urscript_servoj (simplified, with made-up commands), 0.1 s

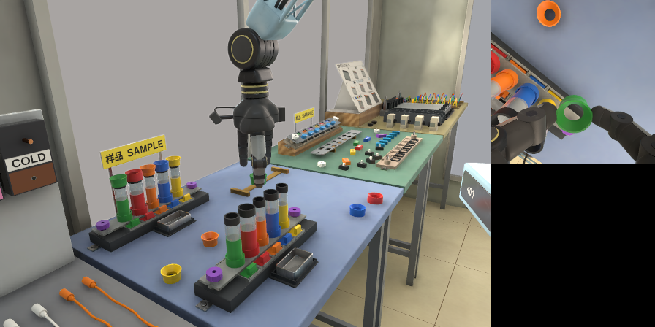R joints -8 22 -21 118 11 42 53, 604 -98 152, 0 0 -100, 29 -96 0, 34, tips 0 -29 175, 30 101 173, 0 29 178, -30 102 173. Torso joints 505. Base. Camera 428 648 426, 25 -92 -31, -97 -25 -4
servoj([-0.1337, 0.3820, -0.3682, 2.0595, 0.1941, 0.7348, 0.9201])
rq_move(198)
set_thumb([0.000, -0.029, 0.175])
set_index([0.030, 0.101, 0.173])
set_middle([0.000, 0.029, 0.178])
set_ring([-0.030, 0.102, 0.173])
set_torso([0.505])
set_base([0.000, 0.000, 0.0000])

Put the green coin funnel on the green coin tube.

servoj([-0.2157, 0.3387, -0.3339, 2.0547, 0.1522, 0.7826, 0.9385])
rq_move(222)
set_thumb([0.000, -0.018, 0.173])
set_index([0.030, 0.096, 0.176])
set_middle([0.000, 0.011, 0.173])
set_ring([-0.030, 0.098, 0.175])
set_base([0.000, 0.000, 0.0003])
